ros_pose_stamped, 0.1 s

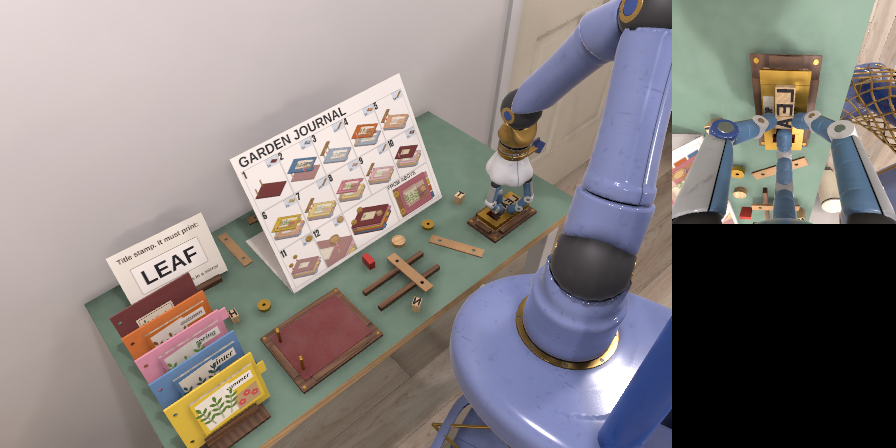R 272 -273 44, 1 0 -100, -68 74 -1, 13, tips 0 -18 146, 15 9 145, -7 4 142. Base. Camera 44 602 908, 43 -55 -72, -83 -55 -8
pose: {position: {x: 0.2719, y: -0.2735, z: 0.0436}, orientation: {x: -0.363, y: 0.932, z: -0.002, w: 0.002}}
gripper: {position: 0.0130}
thumb: {thumb_x: 0.0000, thumb_y: -0.0176, thumb_z: 0.1455}
index: {index_x: 0.0154, index_y: 0.0093, index_z: 0.1455}
middle: {middle_x: -0.0067, middle_y: 0.0043, middle_z: 0.1416}
base: {forward: 0.0000, left: 0.0000, turn_left: 0.000}

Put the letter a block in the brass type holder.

pose: {position: {x: 0.2715, y: -0.2748, z: 0.0425}, orientation: {x: -0.363, y: 0.932, z: -0.001, w: 0.002}}
gripper: {position: 0.0099}
thumb: {thumb_x: 0.0000, thumb_y: -0.0166, thumb_z: 0.1456}
index: {index_x: 0.0143, index_y: 0.0093, index_z: 0.1454}
middle: {middle_x: -0.0065, middle_y: 0.0043, middle_z: 0.1415}
base: {forward: 0.0000, left: 0.0001, turn_left: 0.000}
